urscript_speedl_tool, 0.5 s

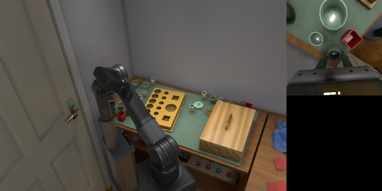R -326 1377 1431, 0 100 0, 20 0 -98, 44. Base. Camera 1445, -6 66 75, 100 9 0

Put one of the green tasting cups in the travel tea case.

speedl(in_tool([0.162, -0.051, -0.113, 0.00, 0.00, -0.51]), a=5)
rq_move(171)
set_base([0.000, 0.000, 0.000])
